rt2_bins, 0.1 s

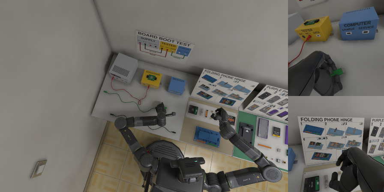R 524 -164 218, 25 43 -87, 87 -50 0, 9, tips 18 30 106, 18 64 108, 6 43 74, -10 40 66, -21 39 60. L 497 179 6, 19 -29 -94, -84 -54 0, 4, tips 18 -33 106, 19 -60 108, 7 -45 64, -10 -41 57, -21 -41 52. Base. Camera 191 282 1416, 25 7 -97, 28 -96 0

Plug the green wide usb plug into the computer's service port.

0 128 128 128 128 128 128 230 128 128 128 128 128 128 128 128 128 128 128 128 128 128 128 130 126 134 128 127 138 255 128 128 128 128 128 128 128 128 128 128 128 128 128 128 128 128 128 128
